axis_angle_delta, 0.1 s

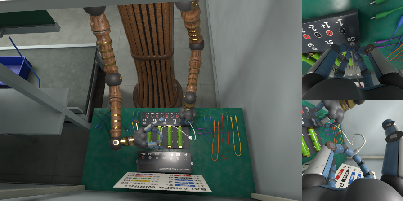R 673 113 325, -27 94 -22, 77 34 53, 4, tips 0 -11 162, 116 0 177, 0 13 162, -116 0 177. L 515 276 76, 28 -5 -96, -55 81 -20, 6, tips 0 13 178, 15 0 178, 1 -13 178, -11 1 178. Base. Camera 927 174 1466, -39 -11 -92, -5 99 -10

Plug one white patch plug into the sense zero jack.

right position: 0.0 0.0 0.0; gripper: 0.0; thumb: 0.0 1.2 -0.9; index: 0.0 0.0 0.0; middle: 0.0 -1.9 -1.6; ring: 0.0 0.0 0.0
left position: 0.0 0.0 -0.4; gripper: 0.0; thumb: 0.0 -1.5 -0.9; index: -2.4 0.0 -1.6; middle: -0.1 2.4 -1.6; ring: 2.3 -0.1 -1.6
base: 0.0 0.0 0.0
